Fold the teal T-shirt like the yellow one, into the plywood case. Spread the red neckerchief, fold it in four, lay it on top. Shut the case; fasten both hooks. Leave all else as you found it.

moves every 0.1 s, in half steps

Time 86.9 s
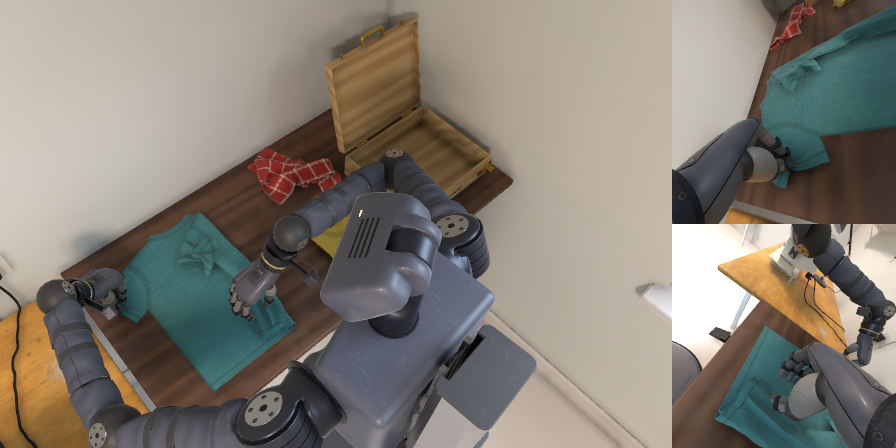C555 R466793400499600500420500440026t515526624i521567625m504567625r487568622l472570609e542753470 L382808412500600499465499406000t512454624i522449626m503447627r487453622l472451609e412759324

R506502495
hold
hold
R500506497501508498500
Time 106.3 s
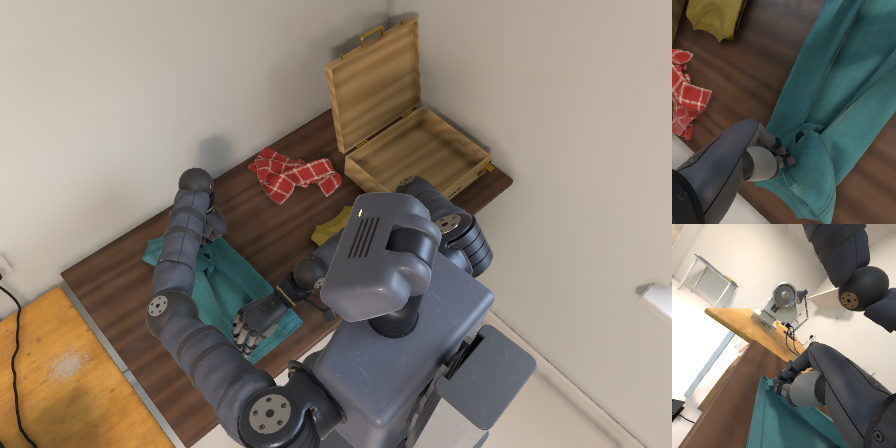C555 R459805381457582462438443446000t516542625i523552626m507551626r488547622l472549609e555768464 L423800448440579487425439472000t512448622i521454624m502446628r487453622l472451609e431744373

R507500505 L500504503
R508500506 L503504502
R510500507 L503504502
R508500506 L503504502e500494503
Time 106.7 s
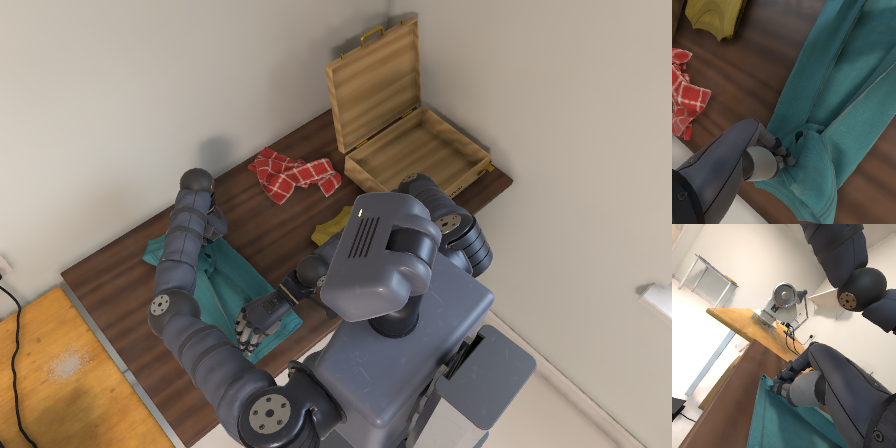C555 R461805383457582462438443446000t516542625i523552626m507551626r488547622l472549609e556767465 L424801449440579487425439473000t512448622i521454624m502446628r487453622l472451609e432745374

R507500505 L502504501e498490503
R503500502 L502502501
hold
hold
hold
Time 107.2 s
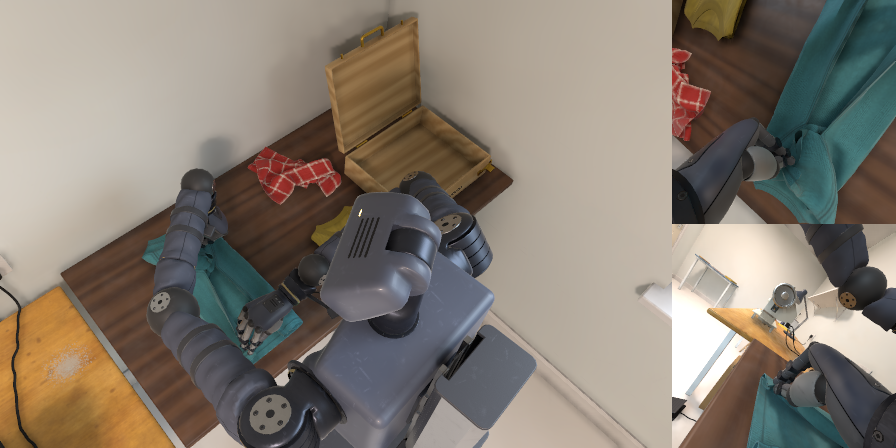C555 R462805383457582462438443446000t516542625i523552626m507551626r488547622l472549609e557766465 L424801449440579487425439472000t512448622i521454624m502446628r487453622l472451609e432743374

L500500500498500499500
R502500501t504539478 Lt507470482i497517491l500499500
R503498502t503528486i497484493m497493495r499505500l499505500 L502498501t506482490i498509495m502509494r500495500l499495501
R503496502t500504496i498503499m498504498r500510500l498512501 L504496501t504505499i500494500m502497497r500487501l499489501e497492500
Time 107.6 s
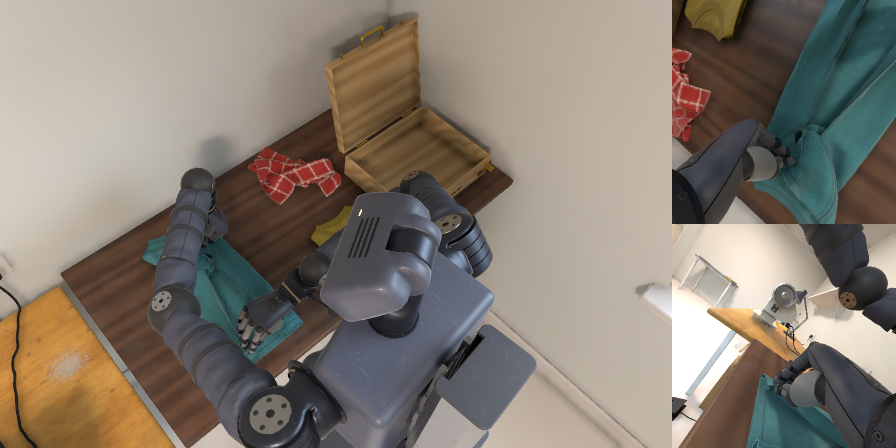C555 R462805384457582462438443446000t516543625i523552626m506552626r487549622l472551609e557766466 L425801449441579487425440473000t512448622i520453624m502445627r487451622l472449610e432743374

R505496503t499487499i499512499m498512499r499521502l500518500 L506496502t503518502i500483502m501490498r500483500l499482501e497488500
R505496503t500483500i499515500m499513499r500515501l501515500 L506496502t504524503i501484502m502488499r501488500l500487500e499488504
R505496503t500481501i499514499m499514500r500510499l501508499 L506496502t505530504i500487502m502489499r500491499l501493499e499488502
R505496503t500492501i499506500m499506501l501504499 L505498503t502516502i500491500m501495500l501496499e500490503
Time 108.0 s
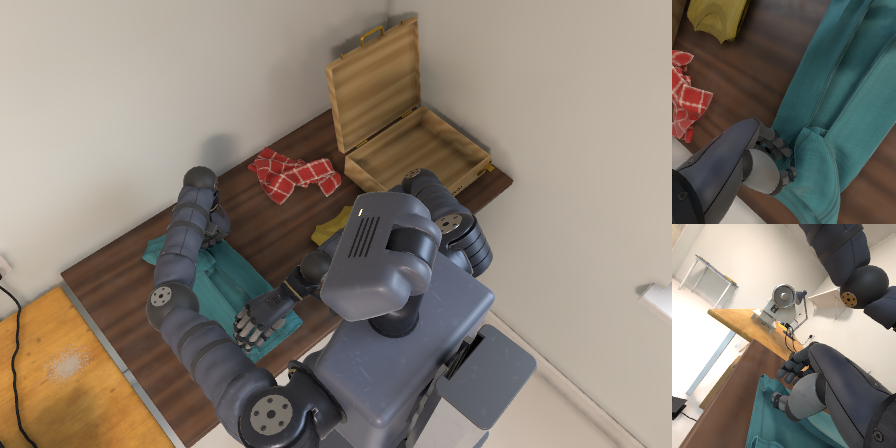C555 R463804385457582462438443446026t515526624i521568625m504567625r487566622l472567609e558765466 L426800450441579487425440473023t516473624i521438625m504432625r488435621l472434610e432741375

R505496503t500499501i500500499m500502501 L503498502t500504501m500499500e499490502
R505496503t500502500i500498500m500499500 L504496501t499498500m499502500e497490500
R503498502 Le499496502
L502500501m500501500
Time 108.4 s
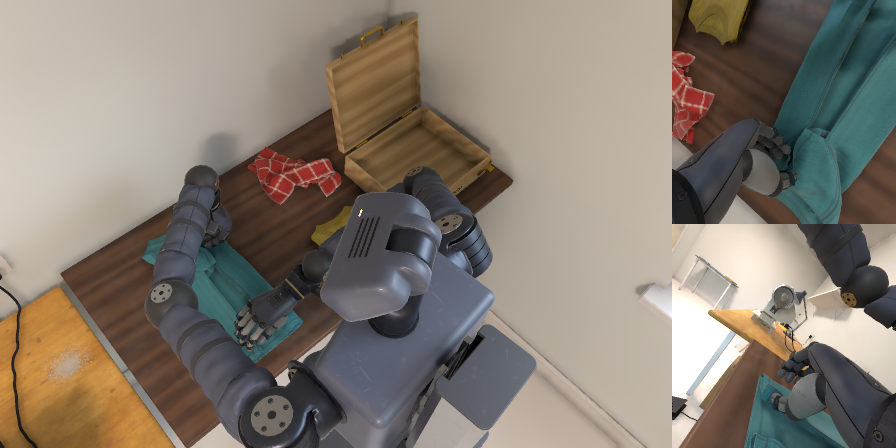C555 R464803385457582462438443446025t515527624i521566625m504567625r487567621l473569609e559764467 L427800450441579487425440473025t515473624i521434625m504433625r487433621l472431609e432739375

Lt500499500
L500500500
hold
R500500500
hold
R502498501 L502498501501498498500
R507492507506500495500 L510490507506498492500
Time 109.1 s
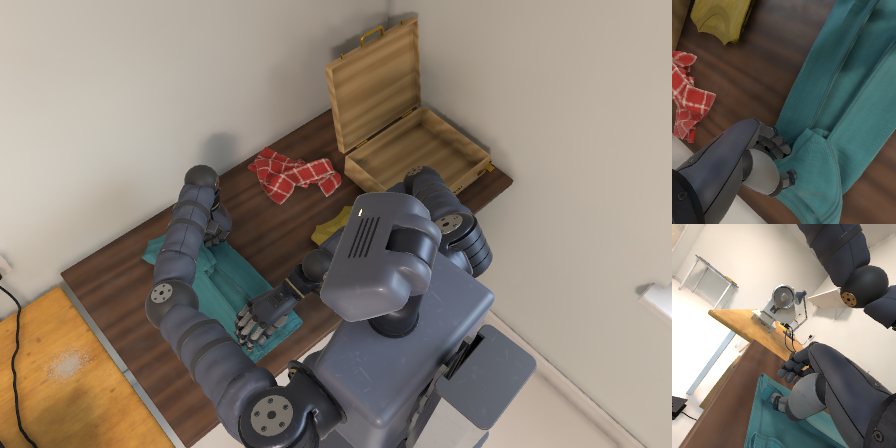C555 R464803386458582462438443446025t515527624i521566625m504567625r487567621l473569609e559763467 L427800450442580487425441472024t515473624i521434625m504434625r487433621l472431609e432739376

R514486512514500488500 L519480511509496484500
R517478514518500481500 L518470505512492479500
R517474514520500478500 L513464499514488476500
R514470515520504475500 L507462493514486476500
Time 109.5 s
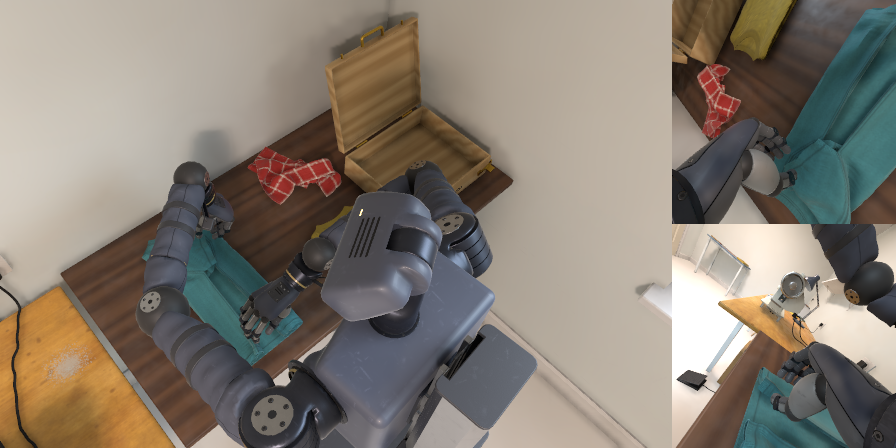C555 R468798390471592475430461440025t515527624i521566625m504567625r487567621l473569609e559761469 L431793451456590492419457461024t515473624i521434625m504434625r487433621l472431609e428739372

R512470514517508475500 L505464489515484479500
R511472512515510479500 L504468488513484482500
R509476511513510482500 L504472491510486485500e475498470
R505486506507506490500 L502484497506490492500
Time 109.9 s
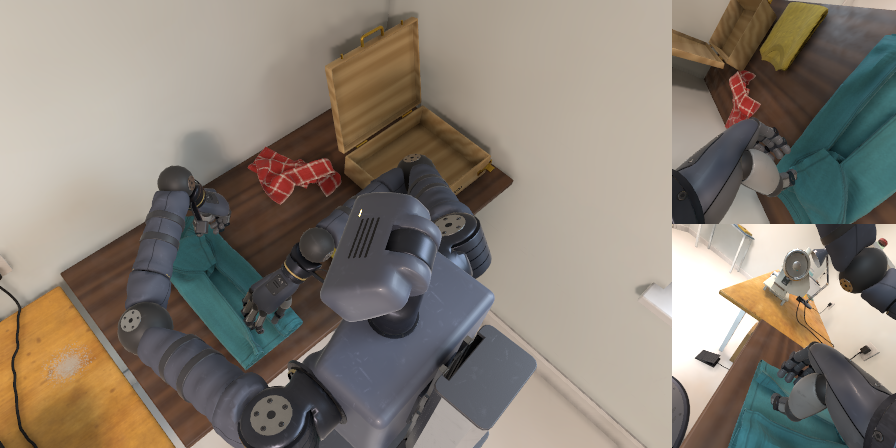C555 R471793393483598486422478442025t515527624i521566625m504567625r487567621l473569609e554757471 L432787449469595496419471449024t515473624i521434625m504434625r487433621l472431609e422740364

R502496501
L500500500
hold
R499500502t500498500i500502500m500502500r500502500l500502500 L498500499t500502500i500498500m500498500r500498500l500498500
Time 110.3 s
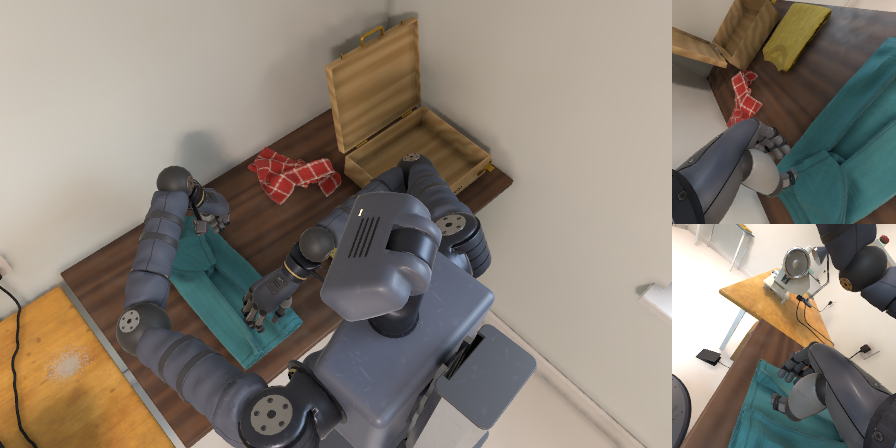C555 R471793393484598486421479442025t515527624i521566625m504567625r487567621l473569609e554756471 L433787449469595496419471448024t515473624i521434625m504433625r487433621l472431609e421740364

R498496510500504497500 L492498494502494497500
R495492521501508496500 L484496491505490496500
R495488528501508496500 L480494491506486495500
R494488533502508497500 L476494488505484493500
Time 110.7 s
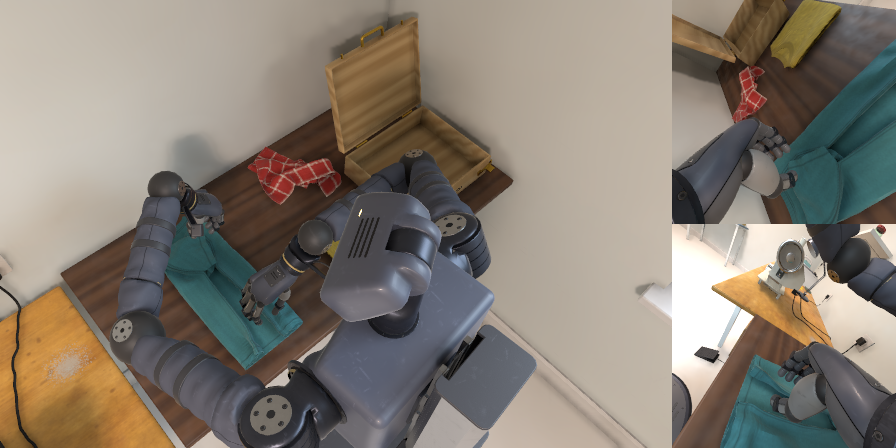C555 R470791398486598488418481446028t515525624i521568625m504569625r487569621l473571609e555754472 L429786448473596497423476440028t515474624i521432625m504432625r487431621l472429609e419741360

R492488536503510495500 L476494488505484493500
R491488538502512494500 L474496489507482493500
R488488542502512494500 L471496489507480493500
R486488544502514494500 L471496489507480493500
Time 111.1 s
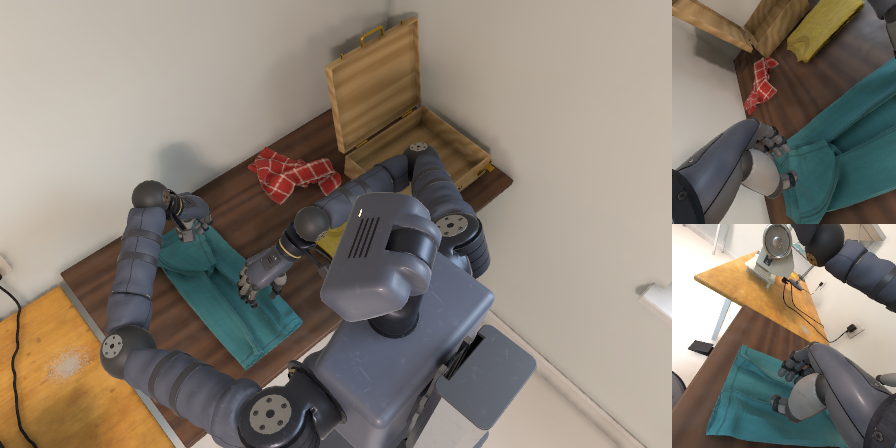C555 R468788407489599490413486453029t515525624i521568625m504569625r487569621l473571609e556751474 L423785445478598498432483429028t515474624i521432625m504432625r487431621l472429609e416742354

R485488546502514494500e503476509 L471498489506480492500
R483490549503514495500 L472498491506478492500
R479492548502516497500 L471496492506476495500
R476494549501516496500 L470498491506476495500
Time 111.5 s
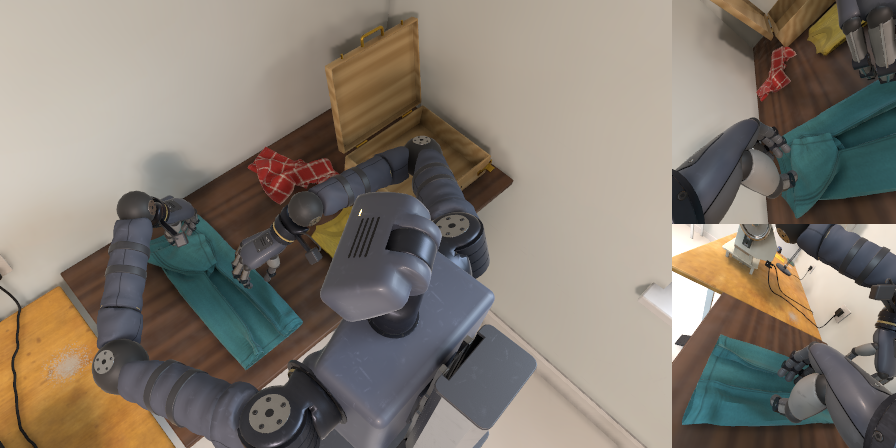C555 R464787417492599493407490464029t515525624i521568625m504569625r487569621l473571609e556747475 L417784443484599499444490418028t515474624i521432625m504432625r487431621l472429609e413744348

R470494550502516494500 L470500494505478493500
R465496551502518494500 L469500496503476495500
R461500553502520497500 L470502498502474494500
R456502557502520497500 L468504500503474492500
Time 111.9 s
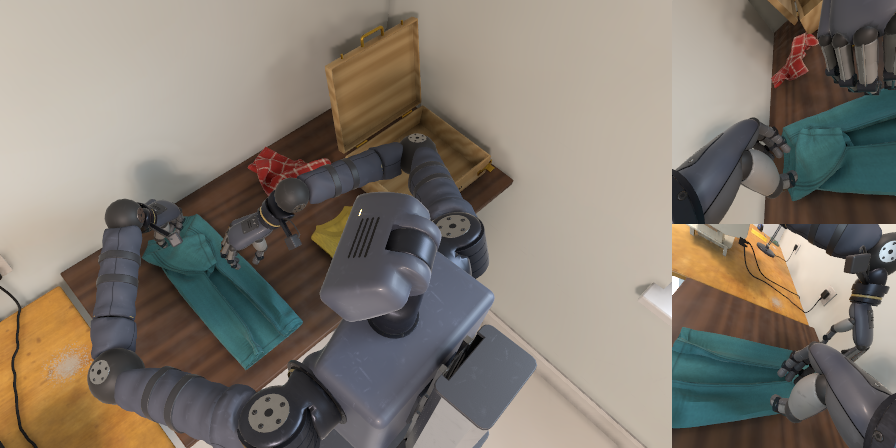C555 R456786429495600495403494477029t515525624i521568625m504569625r487569621l473571609e553745475 L410784443489599499460495408028t515474624i521432625m504432625r487431621l472429609e412745345

R451504563503522495500 L466506500503472492500
R447504566503524495500e465490498 L466508503502470494500
R446506567503524495500 L466512503502472494500
R445506569504524498500 L468512504502472494500
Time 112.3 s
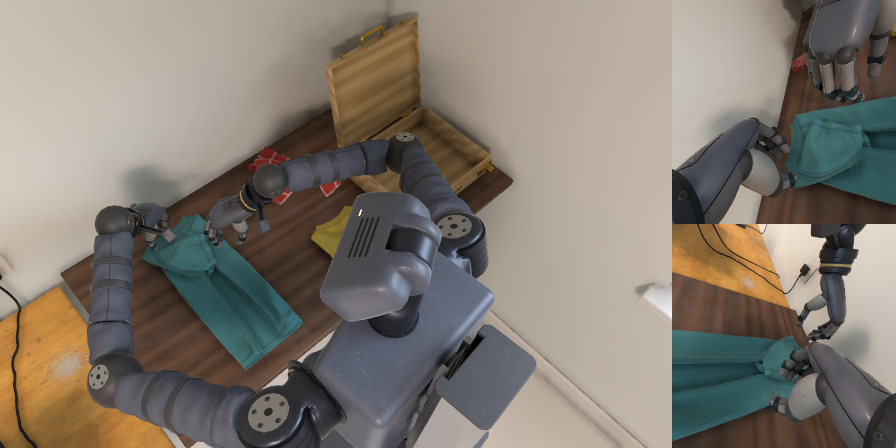C555 R444787444498600497400498495029t515525624i521568625m504569625r487569621l473571609e546744475 L403787443495600499481498402028t515474624i521432625m504432625r487431621l472429609e412746343

R444508566504522498500 L468514504502472494500
R447508563502522497500 L471514507502476494500
R450510558502520497500 L475516507501478496500
R455510554503518500500 L480516508502480497500
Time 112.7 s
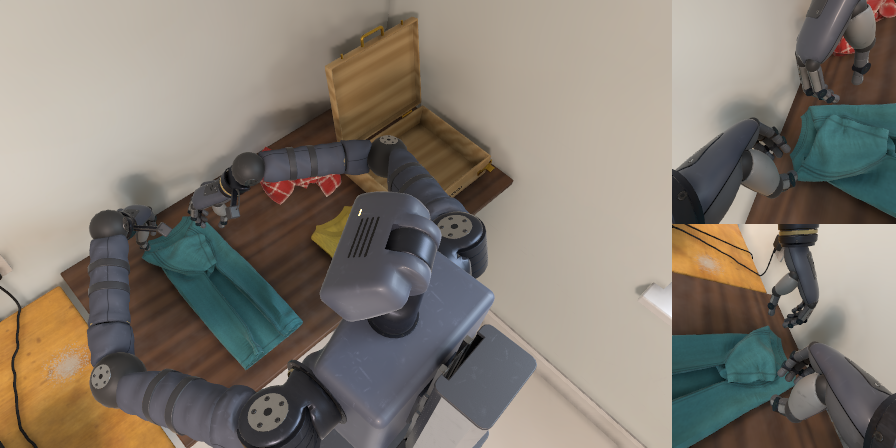C555 R432790458501600499401501511029t515525624i521568625m504569625r487569621l473571609e536744472 L397790445499600499500499400028t515474624i521432625m504432625r487431621l472429609e412747344

R461510546503516500500 L485516507502484497500
R465512539503516500500e468494490 L491516506501486498500
R467516533502514501500 L494516508500488500500e502500504
R468520529502512501500 L495518507500488500500
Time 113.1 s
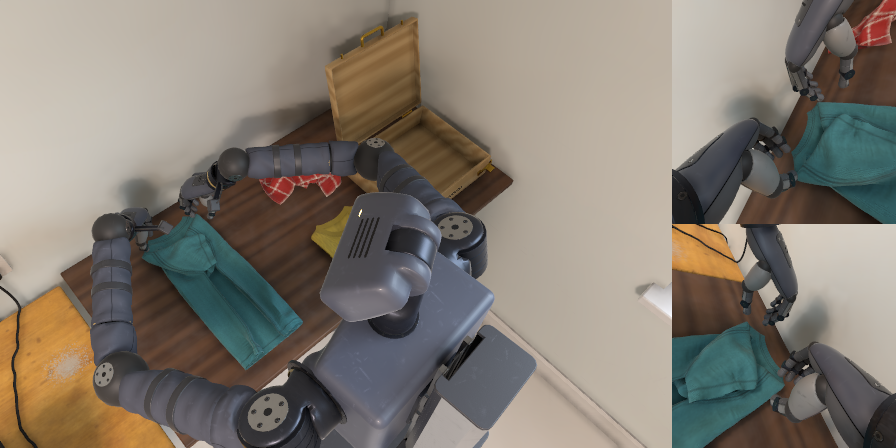C555 R425793466501600500402501522029t515525624i521568625m504569625r487569621l473571609e529743469 L395794446501600500510500401028t515474624i521432625m504432625r487431621l472429609e413749345

R470524525502512501500 L495518507500490500500
R471524521502512501500 L497522505500492500500
R476524517500508500500 L498522503500492500500
R481524513500506500500 L498520503499494502500
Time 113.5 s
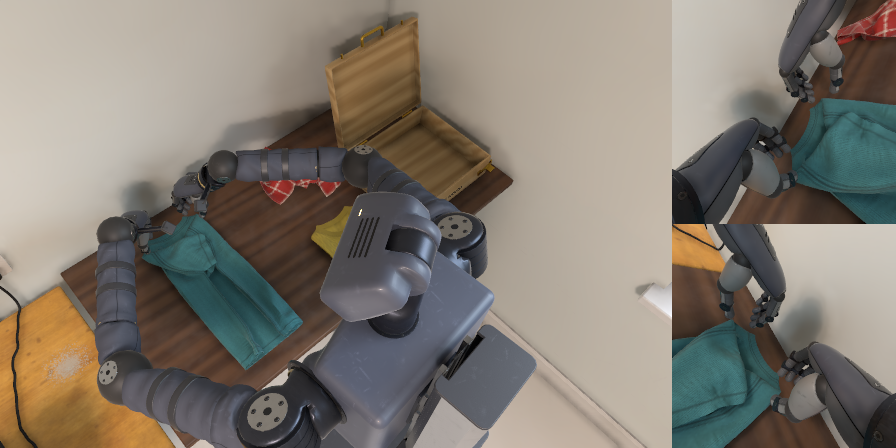C555 R419798471501600500404501529029t515525624i521568625m504569625r487569621l473571609e522745465 L394799447501600500517500401028t515474624i521432625m504432625r487431621l472429609e414750346

R487524508 L500518503
R492522504 L502518501500498500500
R498518503 L500518500
R499516502 L500516500
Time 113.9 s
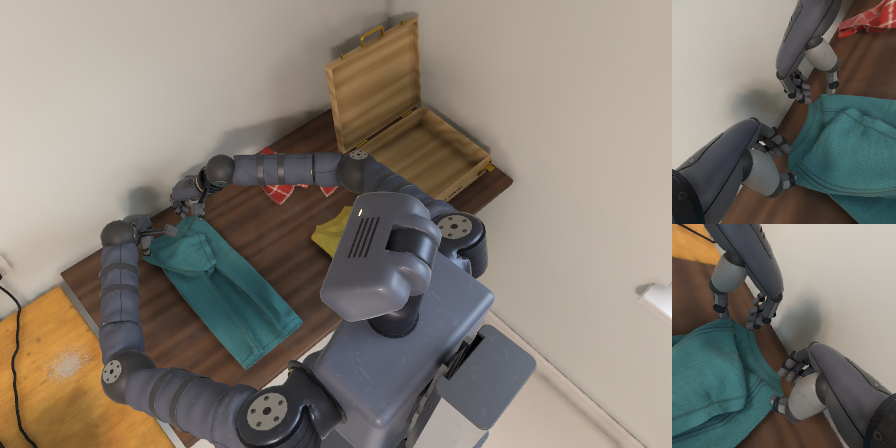C555 R417803472501600500405501530029t515525624i521568625m504569625r487569621l473571609e520747463 L394803448500600500518500402028t515474624i521432625m504432625r487431621l472429609e415752346

R499516502 L500516500
R499514502 L500514500
R500514500 L500514500
R500514500 L500512500
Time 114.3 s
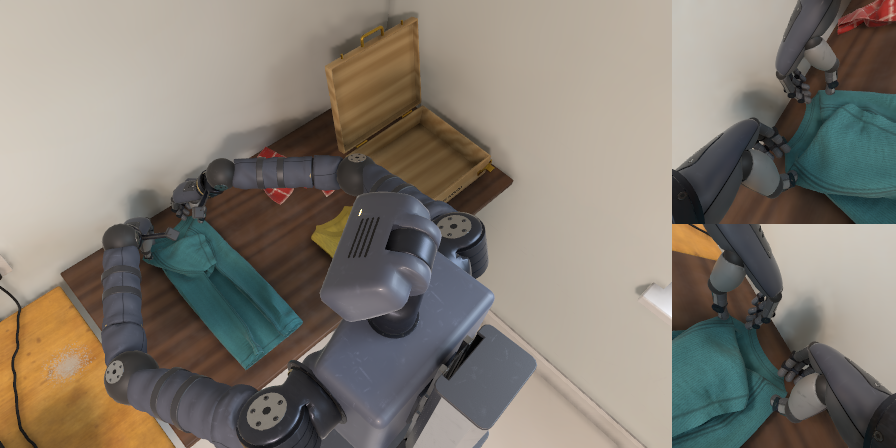C555 R417806472501600500405501530029t515525624i521568625m504569625r487569621l473571609e520748462 L394806448500600500518500402028t515474624i521432625m504432625r487431621l472429609e416753347

R500512500 L500512500
R500508500 L500510500
R500504500 L501506498
hold
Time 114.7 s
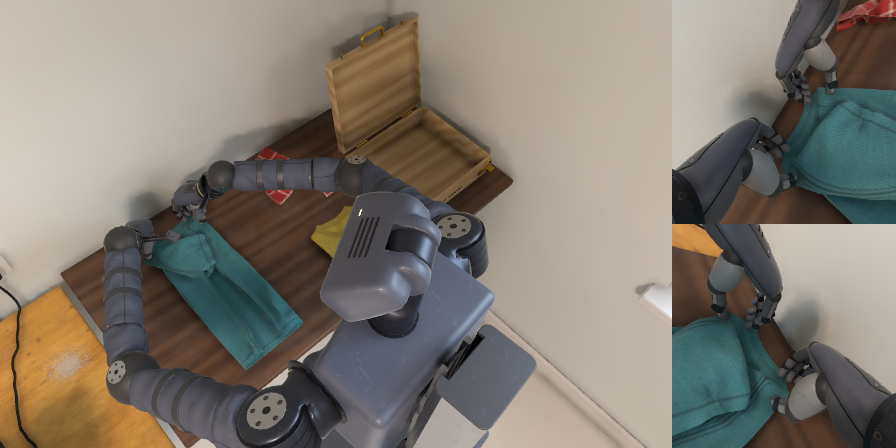C555 R417808472501600500405501530029t515525624i521568625m504569625r487569621l473571609e519749462 L394808448500600500518500402028t515474624i521432625m504432625r487431621l472429609e417754347

L500500500
hold
R500502500 L500500500
R500506500 L500506500
R500512500 L500510500
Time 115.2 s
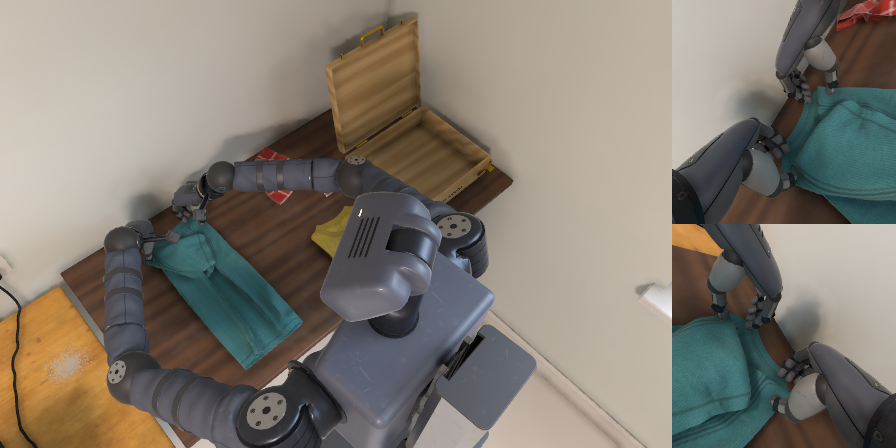C555 R417809472501600500405501530029t515525624i521568625m504569625r487569621l473571609e519750462 L394809448500600500518500402027t515474624i521432625m504432625r487431621l472429609e417754347

R500510500
R500504500500502500500
L500502500t500501500
R500506500 L500504500
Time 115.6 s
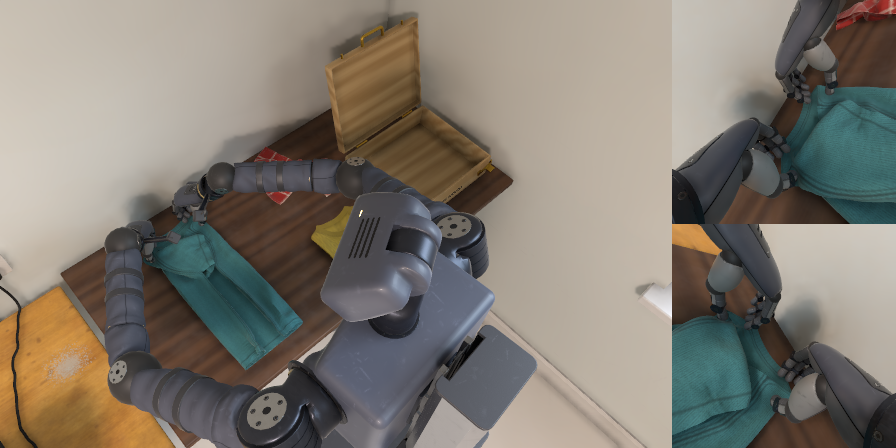C555 R417809472501600500405501531029t515525624i521568625m504569625r487569621l473571609e519750461 L394809448500600500518500402027t515474624i521432625m504432625r487431621l472429609e417754347

L500504500
hold
Rt501501500 L498504499
R500506500
L500506500
R500508500 Lt500502501
hold
Rt501501501
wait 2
R501508498t501506500i500497500m500496500r500496500l500496500 L498506499t501497500i500503500m500504500r500504500l500505500
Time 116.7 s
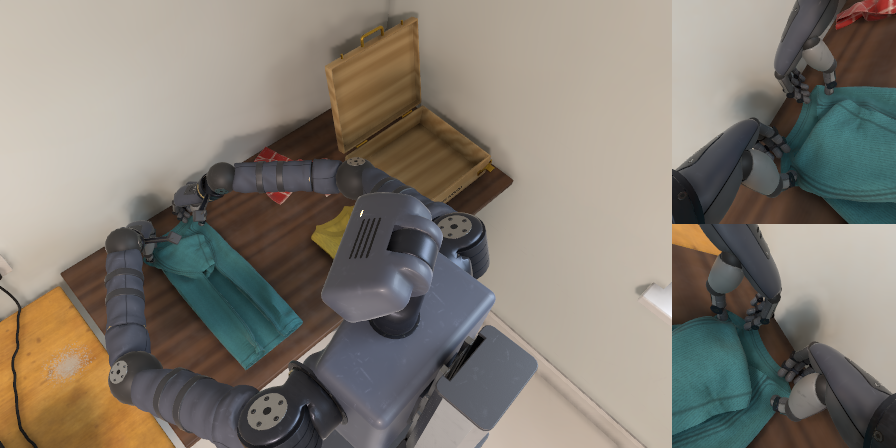C555 R417809472501600500405501531029t515525625i521568625m504569625r487569621l473571609e519750461 L394809448500600500518500402027t515474624i521432625m504432625r487431621l472429609e417755347

R504508498t501507499i500496500r500495500l500495500 L498506496t500495500i500504500m500505500
R508508499t501507499i500496500m500496500 L500506493i500504500m500505500r500504500l501505500
R508508499t501506499i500495500m500495500r500495500l500496500 L501506491t500495500i500504500m500505500r500504500l501506500
R508508499i500495500r500495500l500496500 L501508491t500496500i500504500m500505500r500504500
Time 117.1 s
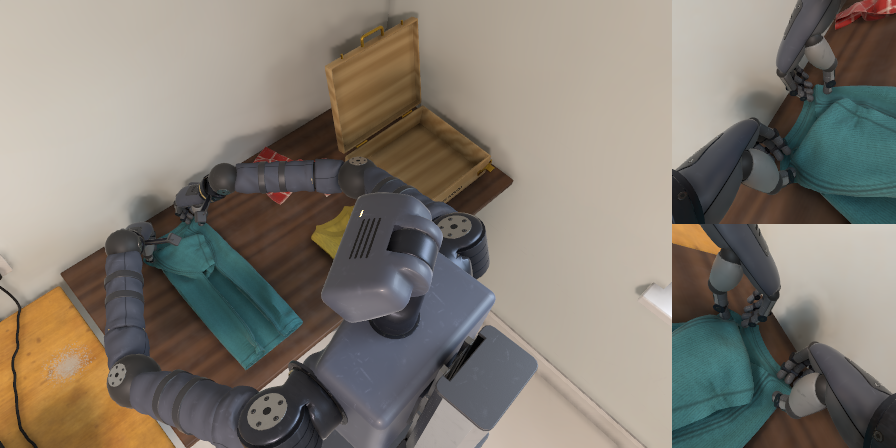C555 R418809472500600500405500531018t515531624i521564625m504564625r487564621l472566609e520750462 L395809446500600500518500402017t515469624i521436625m504437625r487436621l473436609e417755346

R507508500t500503500i500495500m500495500r500495500l500496500 L500506493t500496500i500504500m500505500r500504500l500505500
R506508499t500503500i500495500m500495500r500495500l500496500 L499506494t500497500i500504500m500505500r500504500l500505500
R506508499i500495500m500495500r500495500l500496500 L499508494t500497500i500504500m500505500r500504500l500505500
R506508499t500503501i500495500m500495500r500495500l500496500 L499506494t500497500i500505500m500505500r500504500l500505500
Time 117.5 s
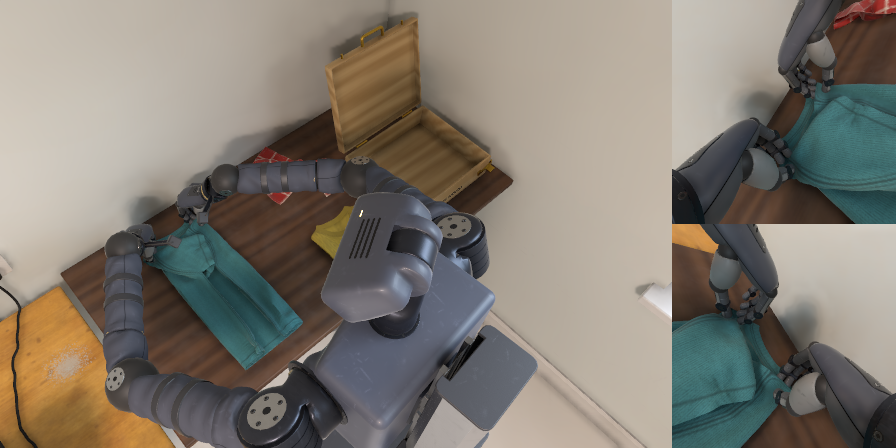C555 R419809471500600500405500531008t514535624i521558626m504558625r487557622l472560609e522751463 L395809445500600500518500402006t515464624i521441625m504443626r487441621l472442609e416755344

Ri500494500m500495500r500495500l500496500 Lt500497500i500505500m500505500r500505500l500505500
Rt501503501i500494500m500495500r500495500l500496500 L498508499t500497501i500505500m500506500r500505500l500505500
Rt501505500i500493499m500495500r501494500l500496500 Lt500497501i500506500m500506500r500505500l500506500
R502510501t501506500i500493498m500495500r501494500l500496500 Lt500495500i500506499m500506499r500505500
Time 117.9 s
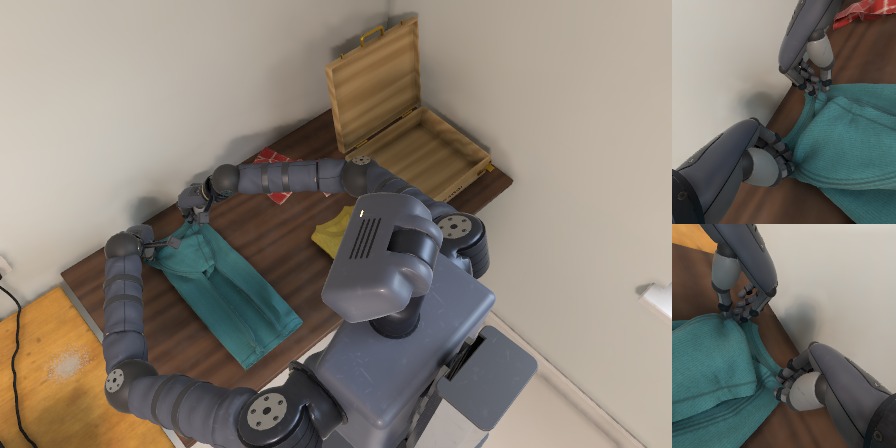C555 R419809471500600500405500531000t514538625i521553626m504552626r487551622l472556609e522751463 L395809445500600500518500402000t515461625i521445626m504450626r487447621l472449610e416755344

Rt501507499m500494499l500495500 Lt500493499i500507498r500505500
Rt501511496i499493497m500497498l500495500 Lt501491497r500505500
Rt503526489i498485494m501493496 Lt502476490i498514494m501506496
Rt505539480i497477490m501490494 Lt505464481i497521490m501510494
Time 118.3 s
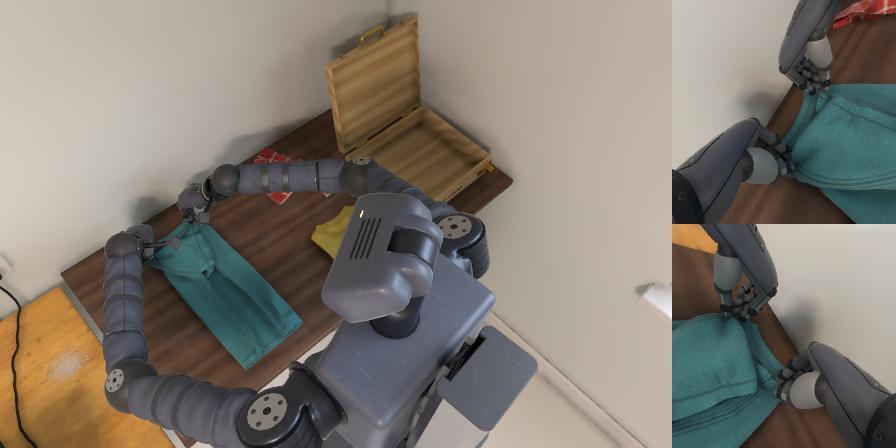C555 R419809471500600500405500531000t514539625i520552626m504550626r488547622l472550609e522751463 L395809445500600500518500402000t515460625i522446626m504452626r487452622l472451609e416755344

Rt506541477i498476488m501489493 Lt506460477i497524488m501511493
Ri499476488m501489494
Lt506464479m501506497
Lm500507496
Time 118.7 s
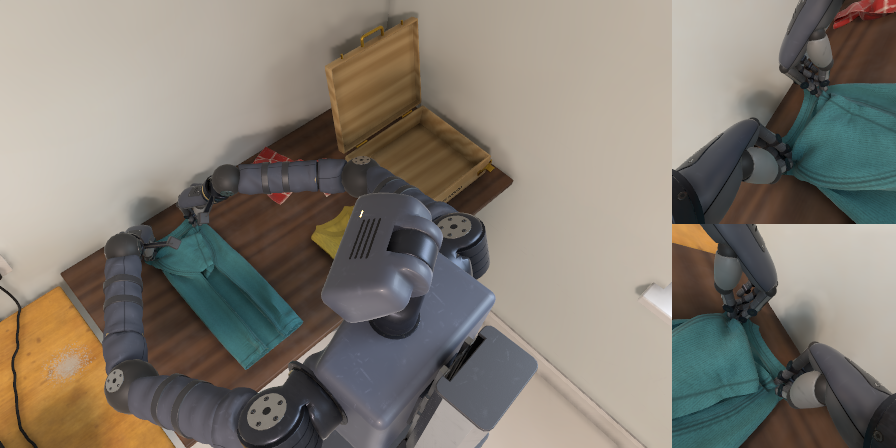C555 R419809471500600500405500531000t514542624i521551626m502549625r488546621l472549609e522751463 L395809445500600500518500402000t515455624i523445627m505456623r487453621l472451609e416756344

L500506500
hold
R500510503500500500500
R500508503
R503500502 L500498500502500501500
R503492502502500501500 L500490500
R502484501 L502482501502500501500
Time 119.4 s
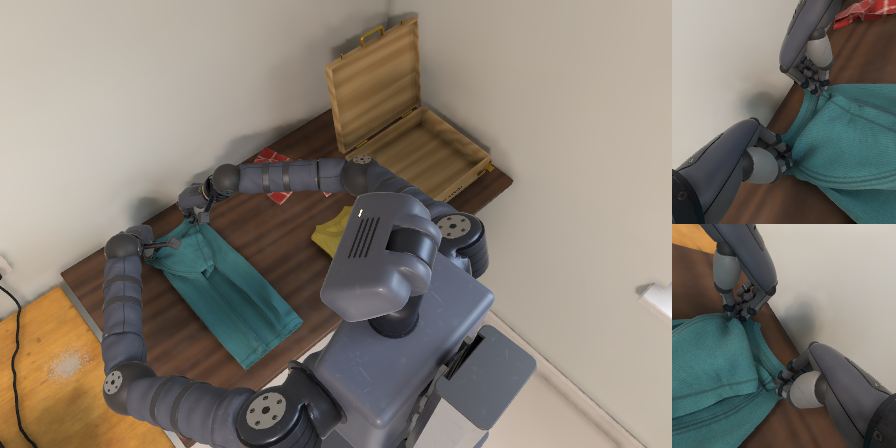C555 R420809471500600500405500530000t514542624i521551626m502549625r488546621l472549609e523751463 L395808444500600501518501402000t515455624i523445627m505456623r487453621l472451609e415755343

R503476500503500502500 L503476500502500504500
R504474498 L504474498
R505474496502500504500 L503474495503500502500
R503472495504500505500 L505472496505500503500
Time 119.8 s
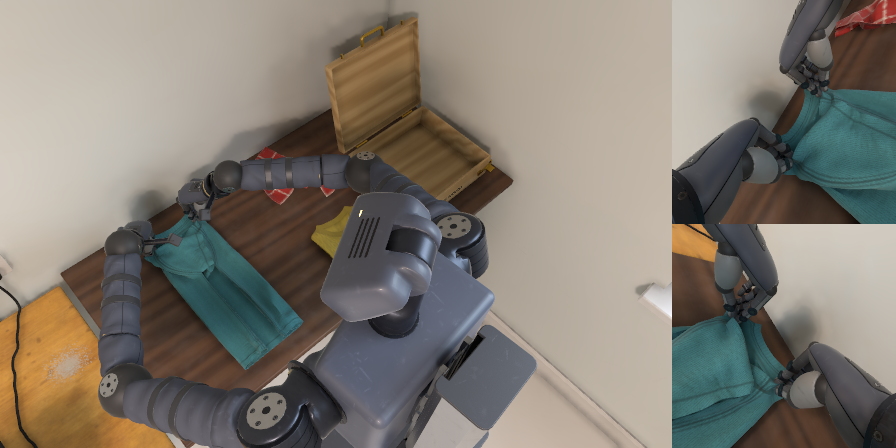C555 R420803471498600502405497530000t514542624i521551626m502549625r488546621l472549609e525749465 L395803444498600503518503402000t515455624i523445627m505456623r487453621l472451609e414754341

R506472495505500503500 L505472496505500503500
R507472493505498503500 L506472495505500503500
R508472491505498503500 L507472493505500503500
R512472489505500503500 L511472491504500505500
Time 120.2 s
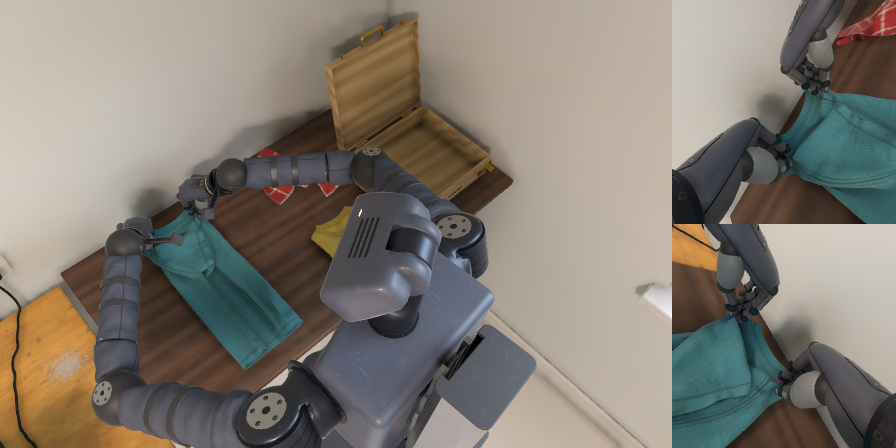C555 R422797469495600506405493529000t514542624i521551626m502549625r488546621l472549609e528748467 L396797443495600506518507402000t515455624i523445627m505456623r487453621l472451609e412753337

R516472484505500506500 L513472485505500506500
R519472479507500507500 L518472481507500505500
R523474477507500505500 L520474478507500505500
R523478477507500505500e522494510 L523478477507500505500
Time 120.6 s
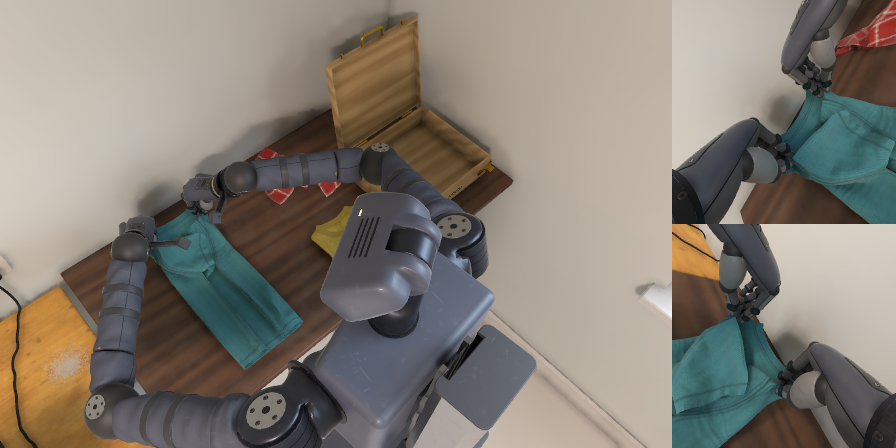C555 R426791465490599511405487529000t514542624i521551626m502549625r488546621l472549609e533747470 L400791439490599511518513402000t515455624i523445627m505456623r487453621l472451609e411753331

R522482476505500506500e522494510 L523482477505500506500
R522484476505500506500 L520484478505500506500
R523488477507500505500 L520488478507502505500
R523490477507500505500 L522490476507502505500
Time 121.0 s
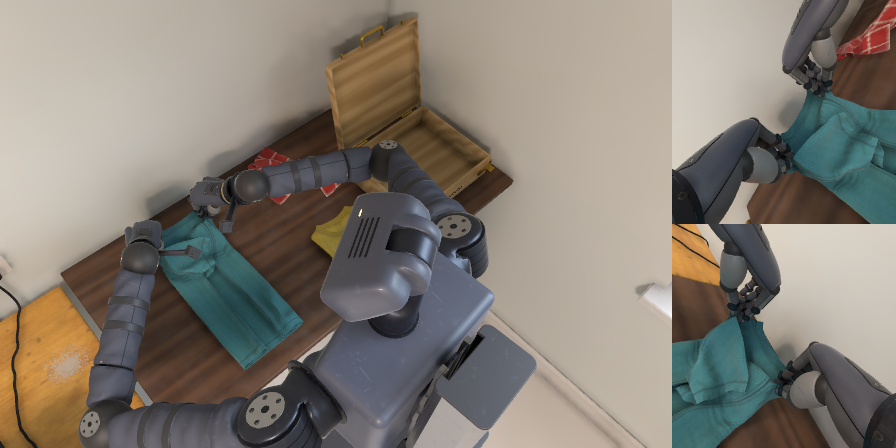C555 R430787461486598516406482528000t514542624i521551626m502549625r488546621l472549609e537747471 L405787435486598516517518403000t515455624i523445627m505456623r487453621l472451609e410754324

R522490476507500505500 L522490476505500506500
R522492476505500503500 L523490477504500505500e497498473
R523494477505500503500 L523492477505500503500
R523494477505498503500 L522492479505502503500
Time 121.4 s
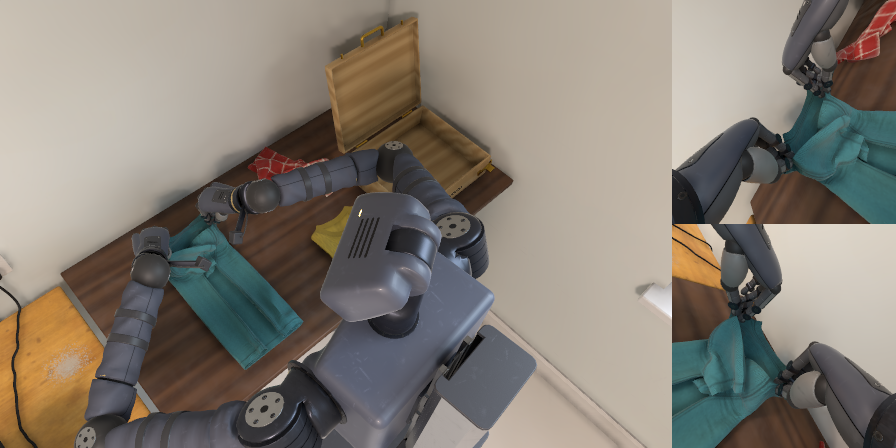C555 R435785455482596520407477527000t514542624i521551626m502549625r488546621l472549609e541748472 L409785430482596520516523404000t515455623i523445627m505456623r487453621l472451609e410754318

R522494476505498503500 L520494478504502505500
R520494478504500505500 L520496478504500505500
R520498478502500504500 L519496479503500502500
R519498479503498502500 L518498481503502502500
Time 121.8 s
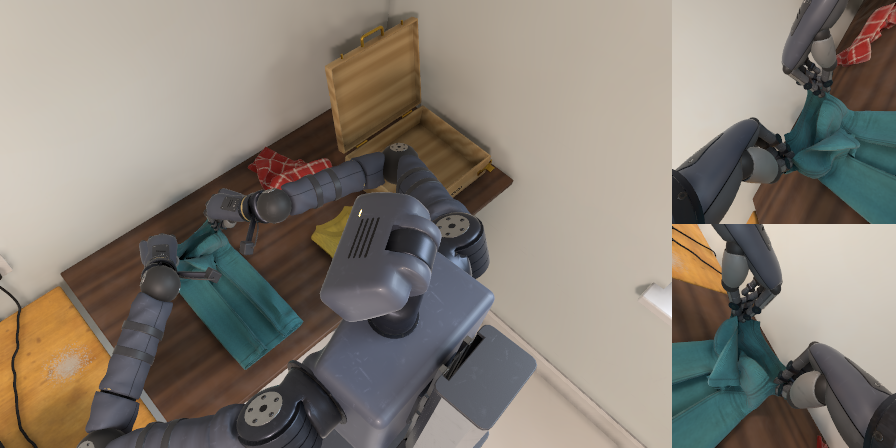C555 R440784450479595523407473526000t514542624i521551626m502549625r488546621l472549609e544750472 L414783425479595523514526405000t515455623i523445627m505456623r487453621l472451609e410756313

R517498483503498502500 L515498481503502502500
R516500484503500502500 L514498483503500502500
R515500486 L513500485
R508500491502500501500 L508500491502500501500
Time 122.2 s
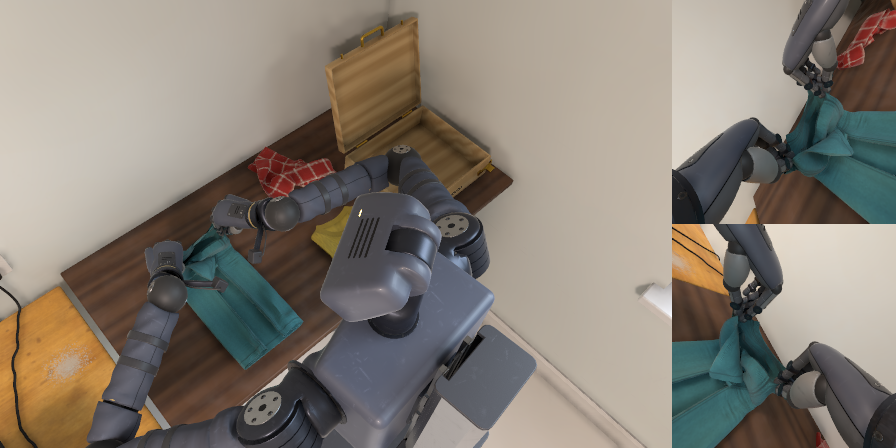C555 R443784447477594525407471525000t514542624i521551626m502549625r488546621l472549609e546751472 L417783421478594525513529405000t515455623i523445627m505456623r487453621l472451609e411756309

hold
hold
hold
hold
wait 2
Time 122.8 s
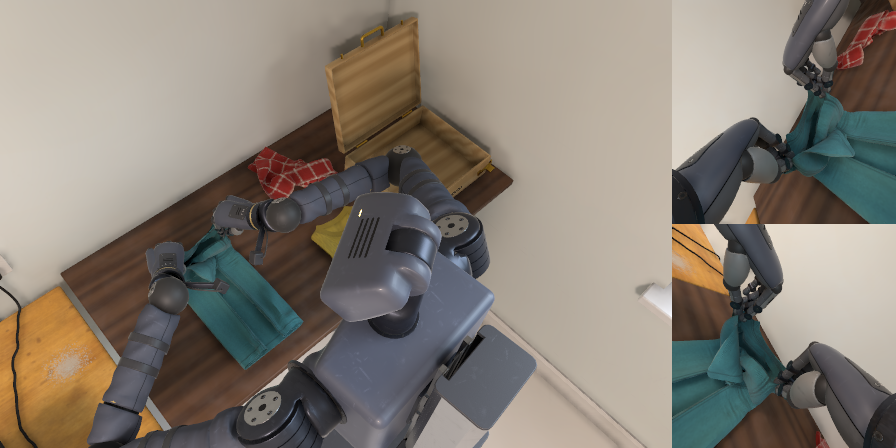C555 R443784447477594525408471525000t514542624i521551626m502549625r488546621l472549609e546751472 L417783421478594526513529405000t515455623i523445627m505456623r487453621l472451609e411757308

hold
hold
L500500500
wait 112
B497500500
B487500500
B472500500
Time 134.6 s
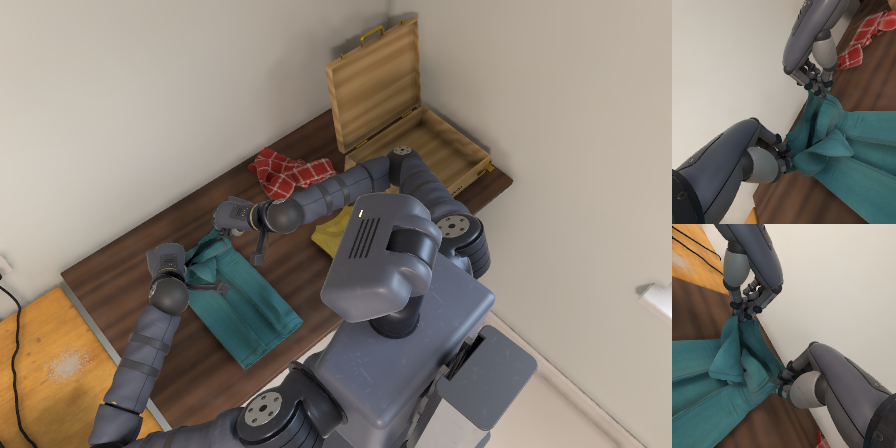C555 R444784446477594525407471525000t514542624i521551626m502549625r488546621l472549609e548751470 L418784420478594525513529405000t515455623i523445627m505456623r487453621l472451609e413757307

B458500500
B452500500
B454500500
B463500500
